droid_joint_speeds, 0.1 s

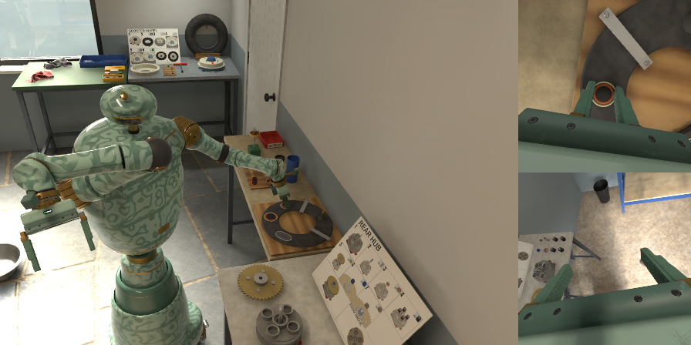R joints 127 -23 66 136 47 118 -125, 307 -458 444, 63 -26 -73, -48 -87 -11, 110. L joints 0 49 8 106 69 -108 -95, 401 514 37, 24 23 -94, 71 -71 0, 31. Torso joints 371. Base. Camera 1014 -801 1131, -42 72 -54, 85 53 5

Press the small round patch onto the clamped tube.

[-0.01, 0.00, 0.00, 0.00, 0.00, 0.00, 0.01, 0.00, 0.03, 0.00, -0.03, -0.03, -0.01, 0.01, -0.01, 0.63, 0.000, 0.000, 0.000, 0.00]
